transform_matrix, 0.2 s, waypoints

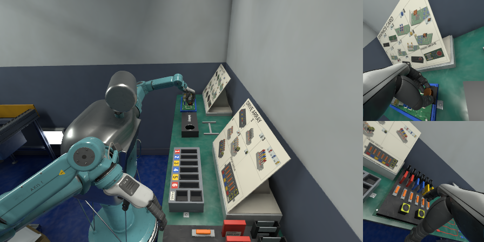R 339 -419 241, 0 0 -100, 94 -35 0, 96, tips 15 -12 123, 21 106 124, 4 106 125. L 475 582 98, 0 -1 -100, -75 -66 1, 16, tips 16 -26 124, 24 -58 126, 6 -57 125. Base. Camera 463 -702 701, -4 86 -52, 100 3 -3
right matrix: 0.348 0.938 0.003 0.339 0.938 -0.348 0.000 -0.419 0.001 0.002 -1.000 0.241; gripper: 0.096; thumb: 0.015 -0.012 0.123; index: 0.021 0.106 0.124; middle: 0.004 0.106 0.125
left matrix: 0.662 -0.749 -0.001 0.475 -0.749 -0.662 -0.008 0.582 0.005 0.006 -1.000 0.098; gripper: 0.016; thumb: 0.016 -0.026 0.124; index: 0.024 -0.058 0.126; middle: 0.006 -0.057 0.125
base: 0.000 0.000 0.000

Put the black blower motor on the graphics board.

right matrix: 0.348 0.937 0.002 0.339 0.937 -0.348 -0.001 -0.419 0.000 0.002 -1.000 0.241
left matrix: 0.694 -0.720 0.003 0.465 -0.720 -0.694 0.000 0.632 0.002 -0.002 -1.000 0.094; gripper: 0.002; thumb: 0.017 -0.039 0.121; index: 0.023 -0.051 0.123; middle: 0.006 -0.052 0.123
